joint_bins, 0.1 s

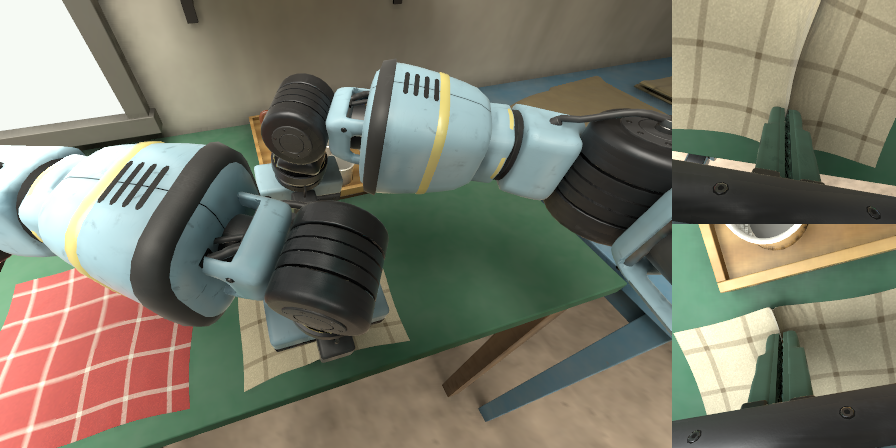R joints 121 10 -88 84 78 -82 63, 566 29 812, 19 11 -98, 21 -98 -7, 2. L joints 124 11 -92 121 78 -94 121, 379 -3 811, 20 4 -98, 20 -98 0, 2. Torso joints 294. Base. Head -5 49. Camera 225 -6 1191, 65 -5 -76, -8 -100 0

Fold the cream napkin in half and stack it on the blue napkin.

127 132 134 129 132 130 125 7 131 128 131 129 131 126 128 7 128 128 128 128 128 128
